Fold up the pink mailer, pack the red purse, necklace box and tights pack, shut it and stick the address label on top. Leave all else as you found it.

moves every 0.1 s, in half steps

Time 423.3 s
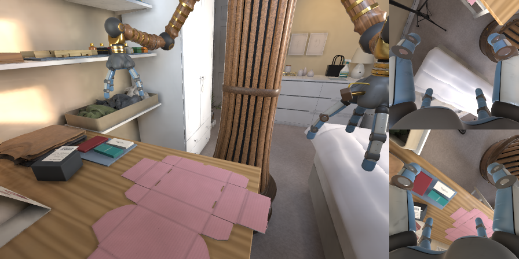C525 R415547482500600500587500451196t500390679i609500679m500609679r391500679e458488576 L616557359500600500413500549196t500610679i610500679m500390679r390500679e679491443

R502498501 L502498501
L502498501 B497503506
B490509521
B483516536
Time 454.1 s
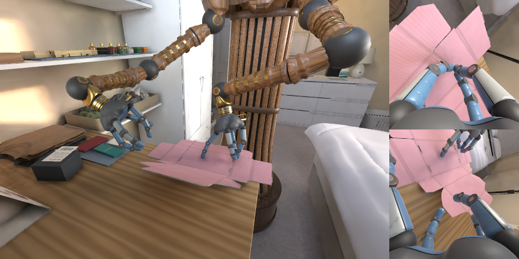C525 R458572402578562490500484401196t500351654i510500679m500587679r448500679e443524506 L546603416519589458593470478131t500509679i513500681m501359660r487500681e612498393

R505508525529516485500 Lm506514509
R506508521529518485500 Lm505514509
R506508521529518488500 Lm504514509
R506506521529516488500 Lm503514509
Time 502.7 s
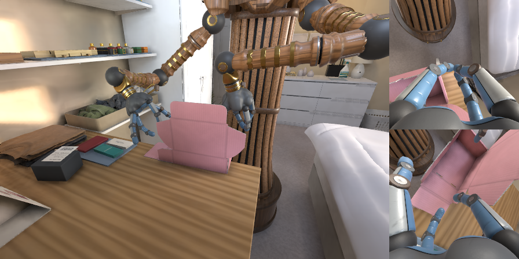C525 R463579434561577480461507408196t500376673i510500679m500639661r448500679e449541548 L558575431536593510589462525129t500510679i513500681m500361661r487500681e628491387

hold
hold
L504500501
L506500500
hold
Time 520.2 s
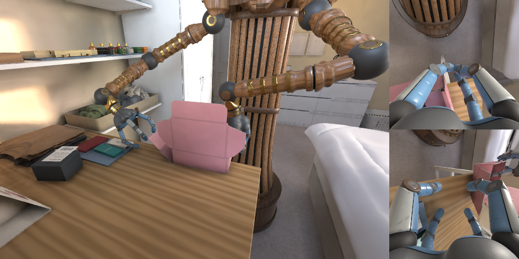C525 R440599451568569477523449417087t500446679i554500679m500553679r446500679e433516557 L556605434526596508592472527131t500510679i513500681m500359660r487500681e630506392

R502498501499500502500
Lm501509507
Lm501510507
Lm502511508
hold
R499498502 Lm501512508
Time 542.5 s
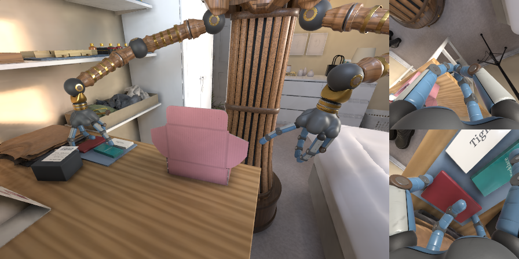C525 R369607455503600498462500408144t500422679i640500661m500586680r520500643e424497536 L599586389480598505595520477131t500510679i513500681m500360660r487500681e710487409

hold
R503478500500498500500
R508458499500496500500e492474503
R524446497500490500500e490464512
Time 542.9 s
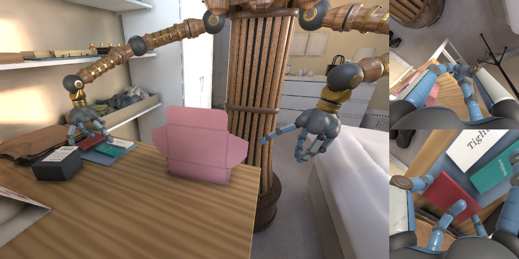C525 R371602455503600499464500407144t500423680i640500661m500587680r520500643e423494537 L599587389480598505595520477131t500510679i513500681m500360660r487500681e710487409

R548448494500482500500
R573458489500474500500
R591470483501468498500e497480519
R599476483501468498500e496482510
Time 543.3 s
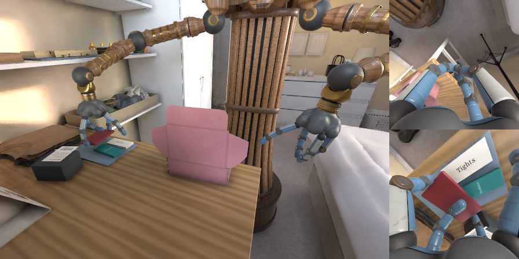C525 R387594452503600499484500401144t500423680i640500661m500587680r520500643e422488543 L599586389480598505595520477131t500510679i513500681m500360660r487500681e711487409

R601478481501468498500e498484506
R602478483500466497500e497484500
R602478483500466497500e497484495
R602478483500468500500e498488490
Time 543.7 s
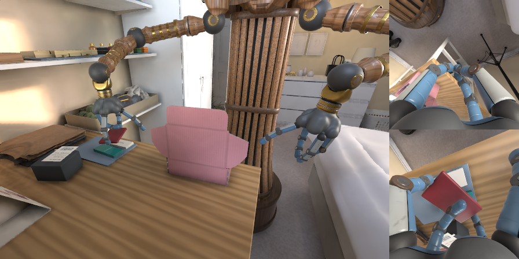C525 R409590448503600500509500400144t500423680i640500661m500587680r520500643e421484545 L599587389480598505595520477131t500510679i513500681m500360660r487500681e710487408

R602478483501468498500e499492483
R602478483500466497500e498490477
R601480484500466497500e498490475
R601480484501468498500e498488469
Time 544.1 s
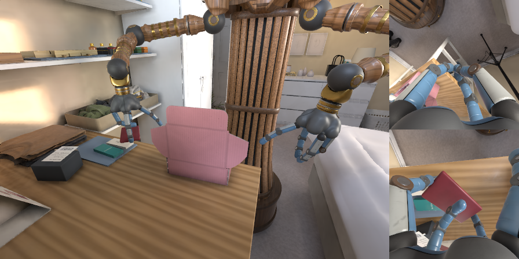C525 R431586444503600501533500406144t500423680i640500661m500587680r520500643e420481542 L599587389480598505595520477131t500510679i513500681m500360660r487500681e710487409

R602478483501468498500e500492457
R602478483501466498500e501496456
R602478483498466499500e502496454
R599480483498468499500e505494446
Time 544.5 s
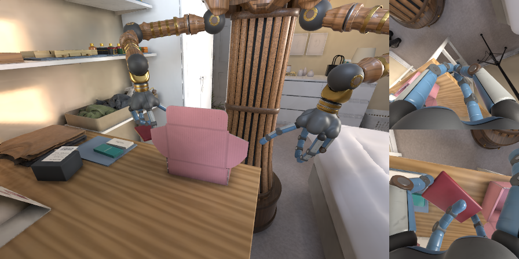C525 R453581439502600501556500417144t500423680i640500661m500587680r520500643e420479534 L599587389480598505595520477131t500510679i513500681m500360660r487500681e710487409

R599482480500468500500e505494439
R597488470500466500500e510504427
R595496460498466499500e515508418
R595498455498466499500e519508414
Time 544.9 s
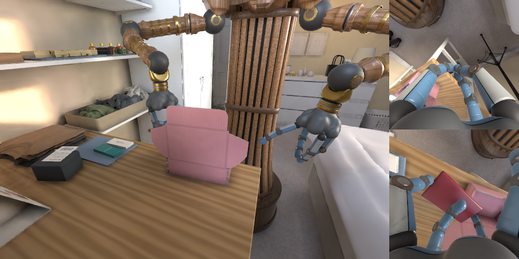C525 R471580433501600502573500432144t500423680i640500661m500587680r520500643e422478519 L599587389480598505595520477131t500510679i513500681m500360660r487500681e710487409

R593500454498466499500e525510410
R592500455497466500500e531508406
R592500455497464500500
R592500455497466500500
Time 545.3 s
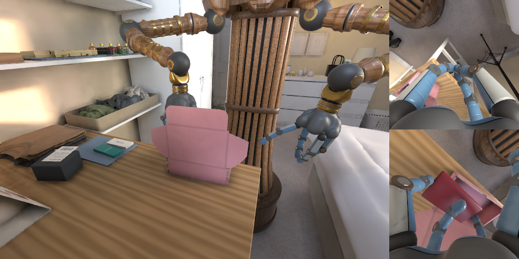C525 R493580421501600501590500456144t500423680i640500661m500587680r520500643e428480500 L599587389480598505595520477131t500510679i513500681m500360660r487500681e710487409

R592504455497470500500
R589514455497478500500e549516413
R582520460497488500500
R551514478
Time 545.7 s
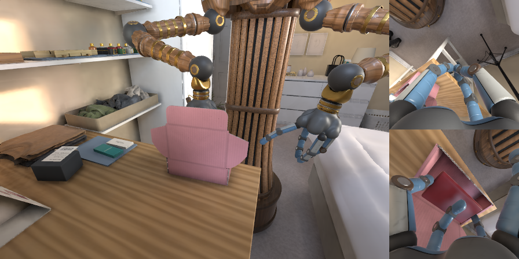C525 R512584411500600500595500469144t500423680i640500661m500587680r520500643e438483481 L599587389480598505595520477131t500510679i513500681m500360660r487500681e711487409

hold
R497498503498500499500
hold
R499504502
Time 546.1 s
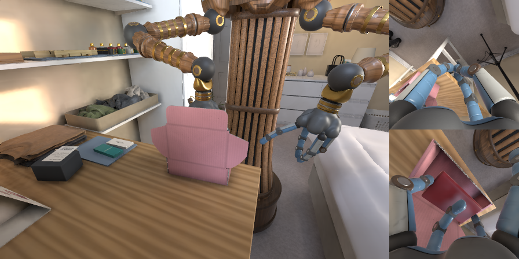C525 R512584411500600500595500469144t500423680i640500661m500587680r520500643e439484480 L599586389480598505595520477131t500510679i513500681m500360660r487500681e711487409

R501532498
R503562497
R502572501e518542492
R500568503e515536495
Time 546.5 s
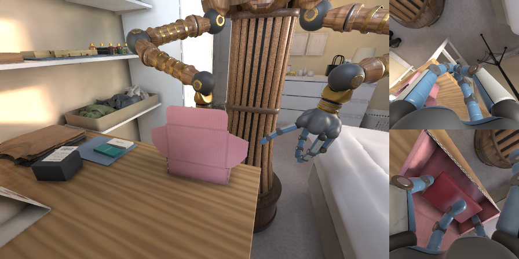C525 R512597410500600500595500469144t500423680i640500661m500587680r520500643e441491479 L599587389480598505595520477131t500510679i513500681m500360660r487500681e711487409

R499556504
R500544503
R500534503
R499526502
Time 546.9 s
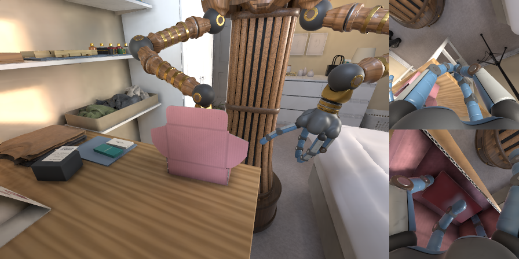C525 R512607411500600500595500469144t500423680i640500661m500587680r520500643e443497479 L599587389480598505595520477131t500510679i513500681m500360660r487500681e711487409

R500514503
hold
hold
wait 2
R497498503
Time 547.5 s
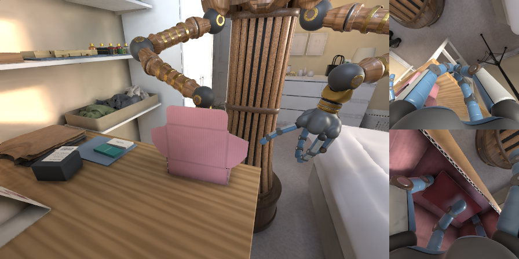C525 R512608411500600500595500469144t500423680i640500661m500587680r520500643e444498479 L599587389480598505595520477131t500510679i513500681m500360660r487500681e711487409

R496498505
hold
hold
hold
Rt500482499m500500501
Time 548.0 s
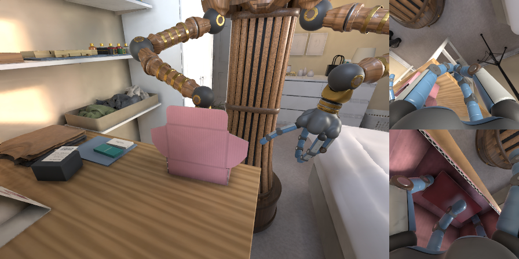C525 R512608411500600500595500469144t500423680i640500661m500587680r520500643e443498480 L599587389480598505595520477131t500510679i513500681m500360660r487500681e711487409

Rt500476497m500500501
Rt500473495m500501500
Rt500488498m500502499
Rt500505502m500502499
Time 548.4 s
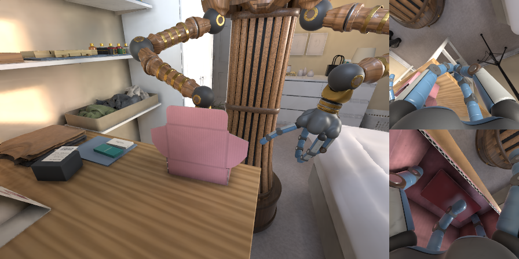C525 R512608411500600500595500469172t500396676i640500661m500587680r520500643e443498480 L599587389480598505595520477131t500510679i513500681m500360660r487500681e711487409

Rt500514503m500502499
hold
hold
Rm500501500
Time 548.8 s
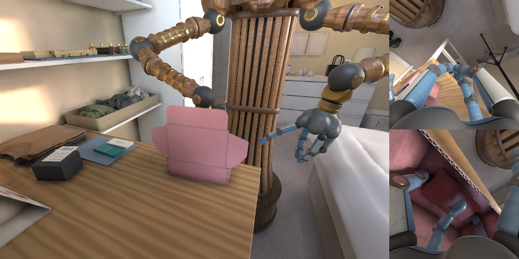C525 R512608411500600500595500469160t500410679i640500661m500589679r520500643e443498480 L599587389480598505595520477131t500510679i513500681m500360660r487500681e711487409

hold
hold
R500468503
R499436504e489462498
R495420509e483452501
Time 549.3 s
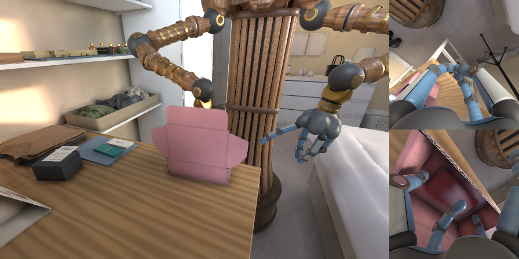C525 R512599411500600499595500469160t500410679i640500661m500590679r520500643e442494480 L599587389480598505595521477131t500510679i513500681m500360660r487500681e711487409

R487420515e480456511
R472424526e472456526
R456428533e465452541
R433452540503502500500e460460555
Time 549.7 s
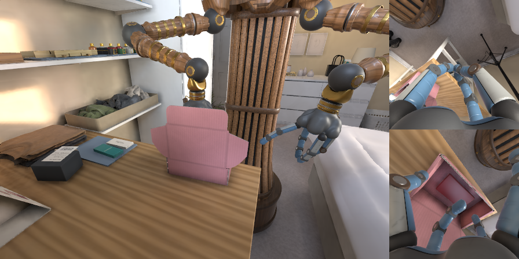C525 R505584417500600499595500469160t500410679i640500661m500590679r520500643e435484486 L599587389480598505595521477131t500510679i513500681m500360660r487500681e711487409

R418474543503504500500e460474568
R410488546504504498500e462482575
R407492546503504500500e466482576
R408494548503504500500e469484579
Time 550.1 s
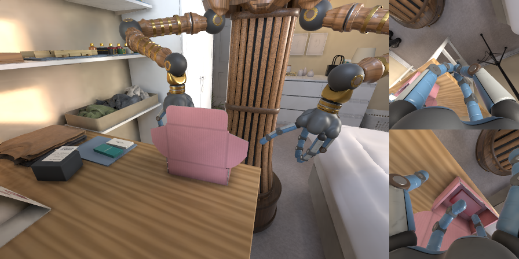C525 R485581427501600501594500466160t500410679i640500661m500590679r520500643e426478503 L599586389480598505595521477131t500510679i513500681m500360660r487500681e711487409

R408494548503504500500e473480577
R407494546503504500500e477480575
R407494544503504500500e482482569
R406500532503504500500e487488558
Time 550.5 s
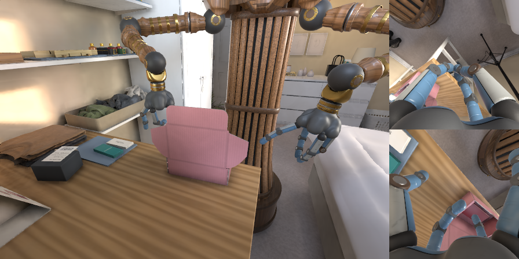C525 R465580436501600503593500464160t500410679i640500661m500590679r520500643e421474521 L599587389480598505595521477131t500510679i513500681m500360660r487500681e711487409

R402504518503504500500e492492543
R401510507503504500500e495498530
R401514502502504501500e498506517
R399516500502504501500e500512513
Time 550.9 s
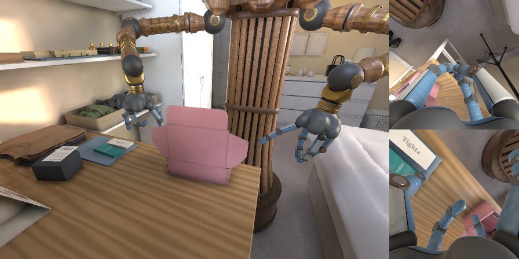C525 R443583438502600504592500461160t500410679i640500661m500590679r520500643e420473529 L599587389480598505595520477131t500510679i513500681m500360660r487500681e711487409

R401514499500504500500e500512506
R399512500500504500500e500506503
R401512502502504501500
R399514500502504501500
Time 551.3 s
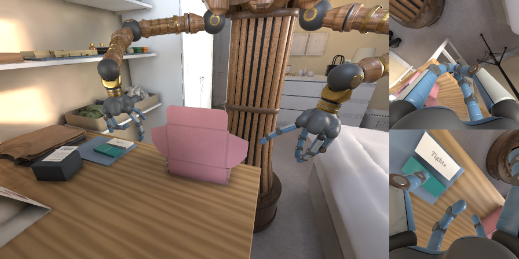C525 R421586438504600505591499459160t500410679i640500661m500590679r520500643e420475531 L599586389480598505595520477131t500510679i513500681m500360660r487500681e711487409

R401514499502504501500
R402514500500504503500e504516480
R409512501500504503500e504514471
R443506501
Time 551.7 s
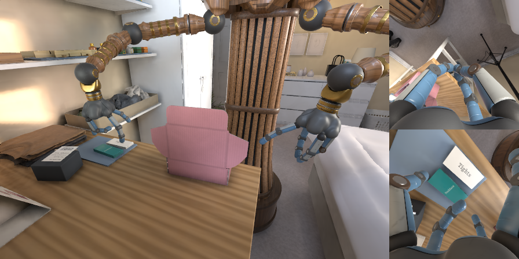C525 R400590438504600506590499456160t500410679i640500661m500590679r520500643e421479528 L599587389480598505595520477131t500510679i513500681m500360660r487500681e711487409

hold
hold
R504498501
R503504500
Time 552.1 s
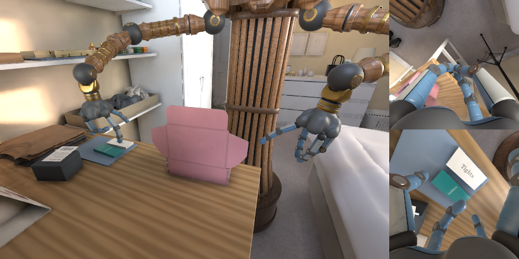C525 R399590438503600506590500456160t500410679i640500661m500590679r520500643e421479528 L599586389480598505595520477131t500510679i513500681m500360660r487500681e711487409

R503532503500502500500
R503560503
R503560503500502500500e510538479
R503544503e509526484
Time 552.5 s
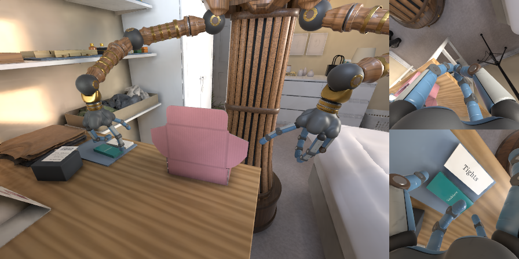C525 R399601438504600506589499455160t500410679i640500661m500590679r520500643e422486526 L599586389480598505595520477131t500510679i513500681m500360660r487500681e711487409

R503526503e506518487
R504520501
R502518501
R502518501
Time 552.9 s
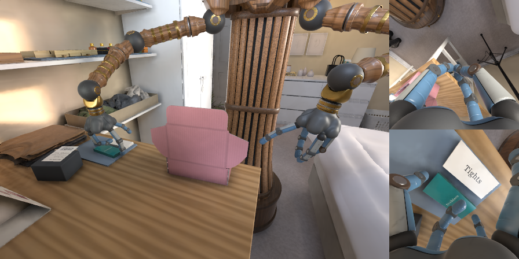C525 R399606438504600506589499455160t500410679i640500661m500590679r520500643e423489524 L599587389480598505595520477131t500510679i513500681m500360660r487500681e711487409

R502510501
hold
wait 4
R503496500
hold
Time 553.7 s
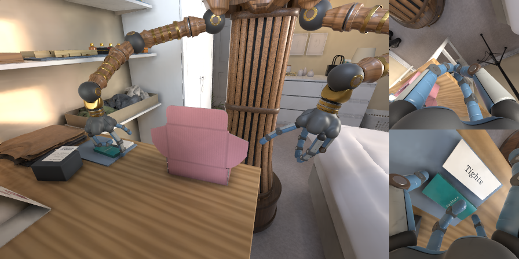C525 R400607438504600506589500455160t500410679i640500661m500590679r520500643e423490524 L599587389480598505595520477131t500510679i513500681m500360660r487500681e711487409

hold
R503498503
hold
Rt500515500m500482501
hold
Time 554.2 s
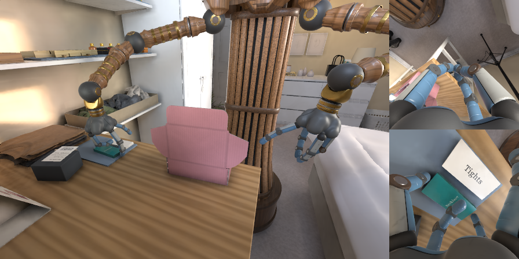C525 R400607438504600506589500455143t500418679i640500661m500581680r520500643e423490524 L599586389480598505595520477131t500510679i513500681m500360660r487500681e711487409

Rm500482501
Rt500506500m500483500
Rt500510499m500483499
Rt500514499
Rt500517499
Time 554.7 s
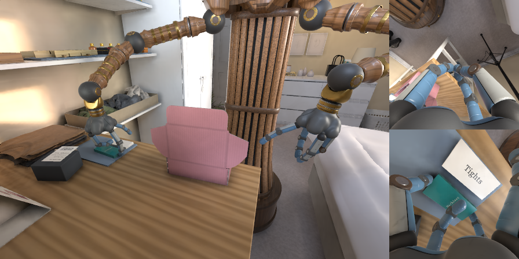C525 R400607438504600506589499455134t500422679i640500661m500575680r520500643e423490524 L599587389480598505595520477131t500510679i513500681m500360660r487500681e711487409

Rt500520499
Rt500521498
Rt500521498
hold
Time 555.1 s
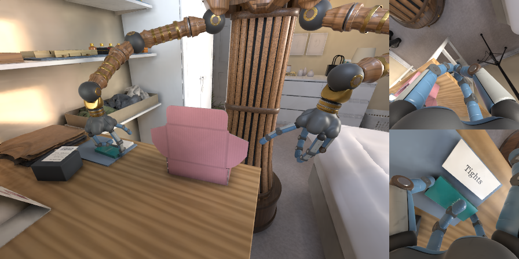C525 R400607438504600506589500455133t500428679i640500661m500580680r520500643e423490524 L599587389480598505595520477131t500510679i513500681m500360660r487500681e711487409

hold
R502478501
R503456500
R508436499e492464506
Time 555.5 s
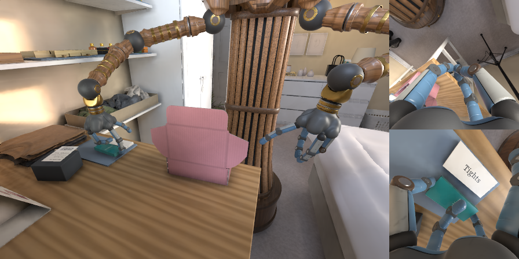C525 R400603438503600506589500455133t500429679i640500661m500581680r520500643e423488526 L599587389480598505595520477131t500510679i513500681m500360660r487500681e711487409

R520428499e490454505
R541432498500498500500
R562446498500498500500
R582462500500496500500
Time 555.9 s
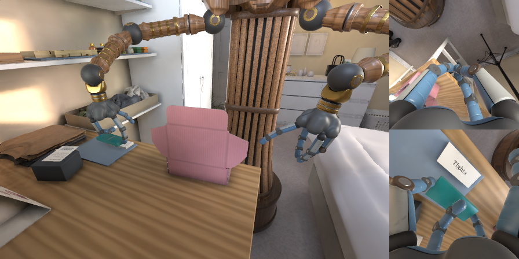C525 R406591438503600506590500455133t500429679i640500661m500581680r520500643e420478529 L599587389480598505595520477131t500510679i513500681m500360660r487500681e711487409

R597476501498496499500e497482503
R602482504498496499500e498484499
R602482504498496499500e500488494
R602482504498496499500e501494490
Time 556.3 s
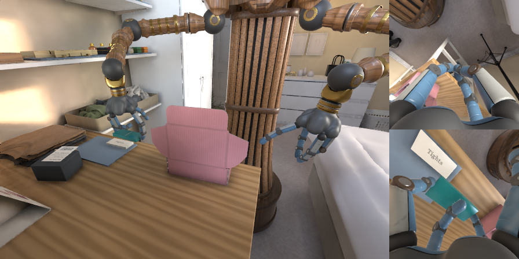C525 R429585437502600504591500458133t500429679i640500661m500581680r520500643e420474531 L599586389480598505595520477131t500510679i513500681m500360660r487500681e711487409

R601482503498496499500e500492487
R601482503498496499500
R601482503500496500500
R601484500500496500500
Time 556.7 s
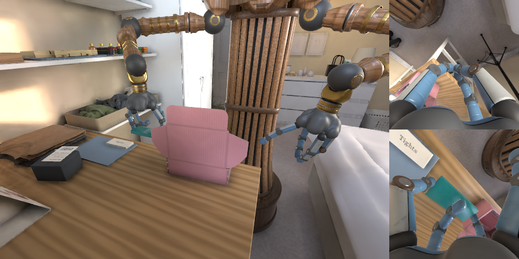C525 R451581438501600503592500461133t500429679i640500661m500581680r520500643e420473528 L599587389480598505595520477131t500510679i513500681m500360660r487500681e710487409

R599486493498496499500e508504454
R596492480498494499500e510504443
R594496465498494499500e516512427
R592498458498496499500e521520420
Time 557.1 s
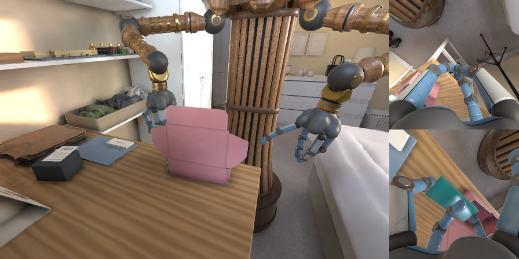C525 R472580433501600502593500464133t500429679i640500661m500581680r520500643e422474516 L599587389480598505595520477131t500510679i513500681m500360660r487500681e710487409

R589500455498496499500e525520419
R589500455497496500500
R592500455497496500500
R592502455497496500500
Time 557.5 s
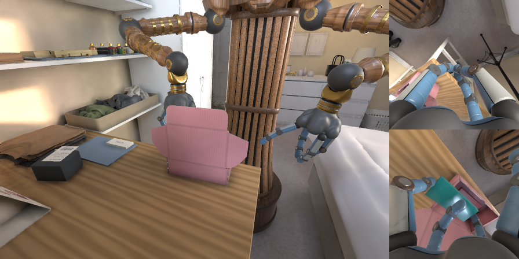C525 R491580422501600501594500467133t500429679i640500661m500581680r520500643e428478499 L599587389480598505595520477131t500510679i513500681m500360660r487500681e710487409

R589504455497496500500e543518416
R586514458497496500500e548518417
R578520462
R550516479
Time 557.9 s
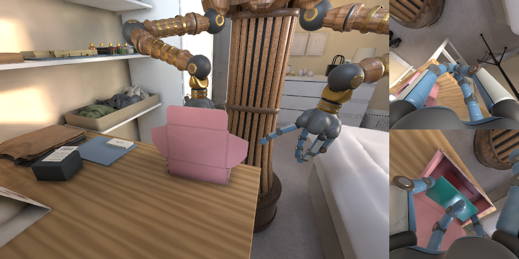C525 R510583412500600500595500469133t500429679i640500661m500581680r520500643e438482481 L599587389480598505595520477131t500510679i513500681m500360660r487500681e710487409

R517504496
R500498503
hold
hold
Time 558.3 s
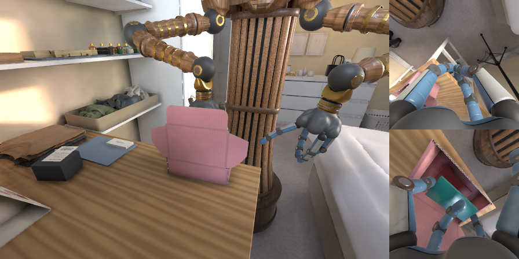C525 R512584411500600500595500469133t500429679i640500661m500581680r520500643e439483480 L599586389480598505595520477131t500510679i513500681m500360660r487500681e711487409

R499498502
hold
R496500502
hold
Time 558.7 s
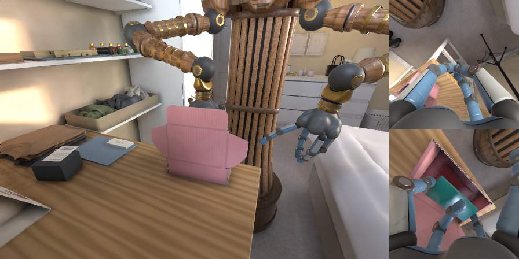C525 R512584411500600500595500469133t500429679i640500661m500581680r520500643e439484480 L599587389480598505595521477131t500510679i513500681m500360660r487500681e711487409

hold
R500498503
hold
R499514502
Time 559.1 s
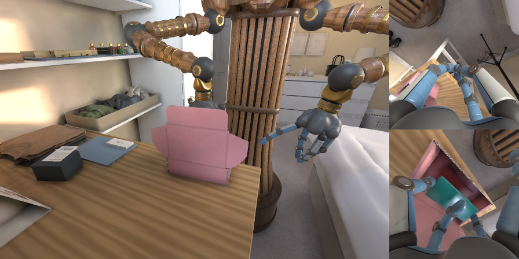C525 R512584411500600500595500469133t500429679i640500661m500581680r520500643e439484480 L599587389480598505595520477131t500510679i513500681m500360660r487500681e711487409

R500544500
R500564500
R499564502e514534493
R496552502
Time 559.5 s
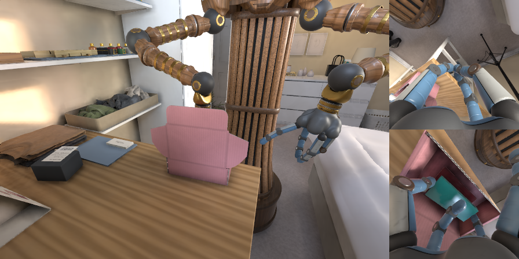C525 R512598411500600500595500469133t500429679i640500661m500581680r520500643e441490479 L599587389480598505595520477131t500510679i513500681m500360660r487500681e711487409

R500540503
R500530503
R500524503
R500516503
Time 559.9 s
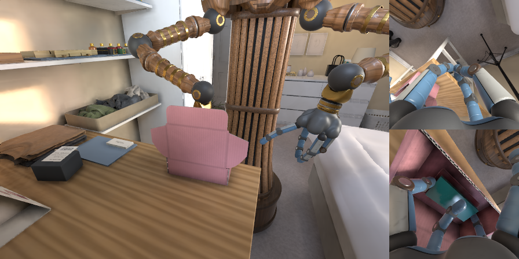C525 R512604411500600500595500469133t500429679i640500661m500581680r520500643e442495479 L599587389480598505595520477131t500510679i513500681m500360660r487500681e711487409

hold
R499500502
hold
hold
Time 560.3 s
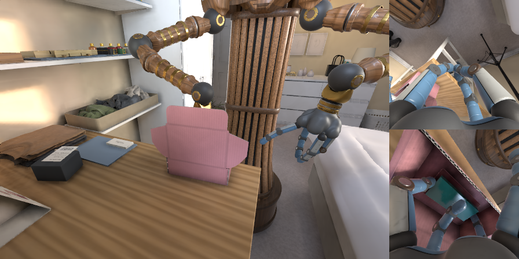C525 R512605411500600500595500469133t500429679i640500661m500581680r520500643e442496479 L599587389480598505595520477131t500510679i513500681m500360660r487500681e711487409

Rt500478499m500505500
Rt500473497m500507500
Rt500473496m500510500
Rt500493499m500503499
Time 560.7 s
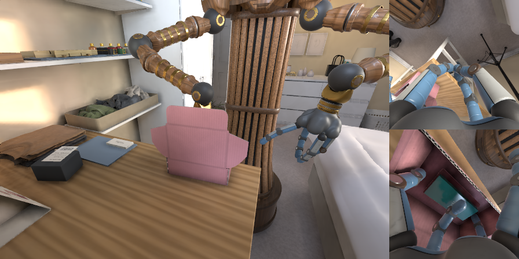C525 R512605411500600500595500469168t500402676i640500661m500589680r520500643e443496479 L599587389480598505595520477131t500510679i513500681m500360660r487500681e711487409

Rt500508502m500498499
Rt500512503m500496499
Rt500509502
hold
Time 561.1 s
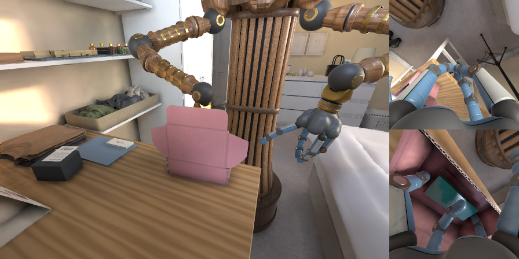C525 R512605411500600500595500469152t500414679i640500661m500585679r520500643e443496479 L599587389480598505595520477131t500510679i513500681m500360660r487500681e711487409

Rt500502500
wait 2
R499466504
R498434509e486458501
R487416515
